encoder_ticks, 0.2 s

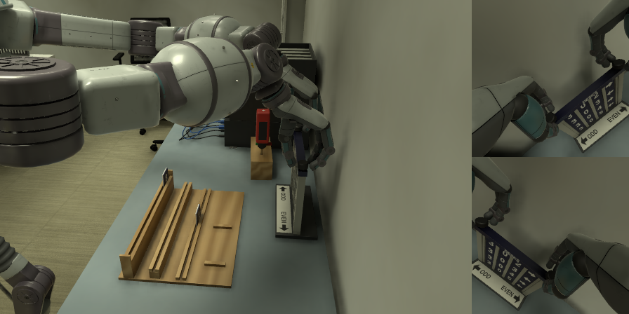R joints 109 17 -94 75 56 -64 60, 900 69 1010, 0 -1 -100, 99 11 0, 28, tips 21 34 153, 29 82 154, 5 82 155. L joints 93 45 -68 81 60 -63 27, 903 285 1009, 0 0 -100, -99 15 0, 29, tips 21 -33 154, 30 -82 155, 5 -82 154. Torso joints 490. Base. Camera 808 -720 1433, -7 88 -47, 100 8 0
3287,2240,983,2899,2690,1314,2735,28,21,34,153,29,82,154,5,82,155,3107,2563,1272,2969,2728,1336,2353,29,21,-33,154,30,-82,155,5,-82,154,490,0,0,2048

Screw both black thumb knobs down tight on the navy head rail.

3275,2271,1002,2889,2795,1426,2474,28,21,33,153,29,83,154,6,83,155,3109,2541,1265,2992,2593,1237,2609,29,22,-33,153,30,-82,155,5,-82,154,490,0,0,2048
